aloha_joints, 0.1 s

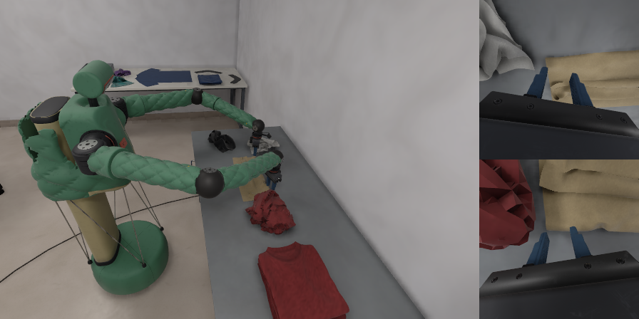R joints 94 33 -108 76 97 -75 25, 946 -218 863, 0 0 -100, -28 96 0, 39. L joints 90 28 -100 74 -88 80 25, 949 144 865, 0 0 -100, -35 -94 0, 41. Torso joints 629. Base. Camera 492 -1208 1814, 20 79 -58, 98 -21 5
[1.562, 0.496, -1.741, 1.289, -1.540, 1.392, 0.431, 0.37, 1.647, 0.577, -1.889, 1.320, 1.694, -1.307, 0.434, 0.36, 0.629, 0.000, 0.000, 0.000]

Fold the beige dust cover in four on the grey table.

[1.549, 0.486, -1.745, 1.271, -1.545, 1.381, 0.590, 0.37, 1.630, 0.566, -1.890, 1.301, 1.689, -1.295, 0.551, 0.36, 0.629, 0.000, 0.000, 0.000]
